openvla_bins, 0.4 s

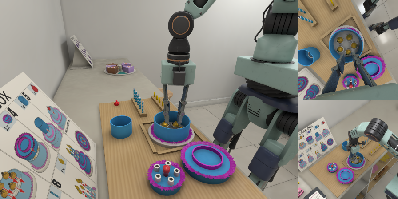R 81 57 574, -2 91 40, 100 2 -1, 28. Base. Camera 383, 2 -91 -40

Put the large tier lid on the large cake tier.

141 135 112 128 130 129 125 128 128 128
